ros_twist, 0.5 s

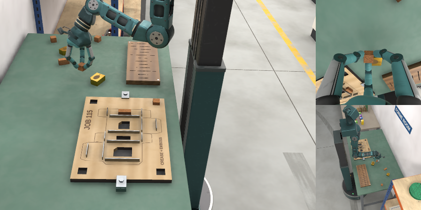R 368 -49 80, 0 -1 -100, -87 -50 0, 26, tips 0 -20 152, 20 11 152, -18 10 151. Base. Camera 170 1274 853, -7 -80 -59, -100 5 6

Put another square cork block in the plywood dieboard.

twist: {linear: {x: -0.088, y: 0.249, z: -0.012}, angular: {x: 0.00, y: -0.02, z: 0.75}}
gripper: {position: 0.011}
thumb: {thumb_x: 0.000, thumb_y: 0.000, thumb_z: 0.000}
index: {index_x: 0.000, index_y: -0.002, index_z: 0.000}
middle: {middle_x: 0.000, middle_y: 0.002, middle_z: 0.000}
cmd_vel: {linear: {x: 0.000, y: 0.000}, angular: {z: 0.000}}
